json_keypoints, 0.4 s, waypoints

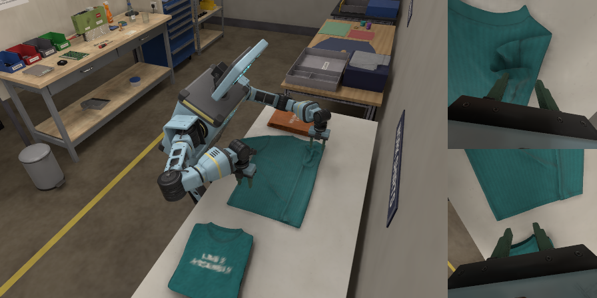R 373 -288 989, 10 7 -99, 99 -4 10, 43. L 587 270 861, 2 -3 -100, 100 1 2, 55. Base. Camera 753 -1192 2013, -36 68 -64, 90 44 -3
{"right": {"points": [360.7, -296.5, 1108.5, 341.6, -287.3, 986.2, 404.6, -289.7, 992.5]}, "left": {"points": [583.9, 273.6, 980.6, 624.3, 270.8, 861.5, 549.1, 269.9, 859.8]}, "base": [0.0, 0.0, 0.000]}

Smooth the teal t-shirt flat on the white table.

{"right": {"points": [360.9, -296.3, 1108.6, 341.7, -287.1, 986.3, 404.8, -289.4, 992.7]}, "left": {"points": [588.1, 268.1, 938.4, 627.0, 266.9, 818.8, 551.8, 266.2, 818.0]}, "base": [-0.2, 0.0, 0.000]}
